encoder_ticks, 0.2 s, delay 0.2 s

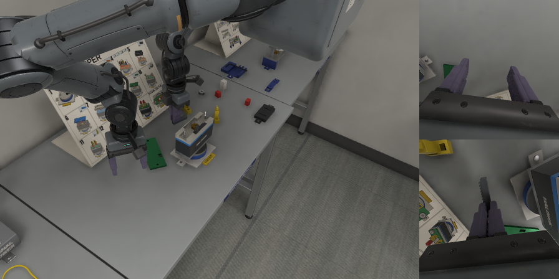R joints 63 9 -120 79 -51 -20 88, 355 -44 67, 0 0 -100, -96 29 0, 7. L joints 67 49 -121 111 -47 -29 109, 293 255 122, 0 0 -100, 58 82 0, 70. Torso joints 648. Base. Camera -190 706 858, 34 -64 -69, -84 -54 8
2770,2152,679,2952,1463,1825,3045,7,2812,2609,671,3306,1512,1714,3283,70,648,0,0,2048

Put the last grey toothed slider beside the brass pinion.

2860,2127,603,3047,1475,1855,2650,0,2813,2609,671,3306,1511,1714,3284,70,648,0,0,2048
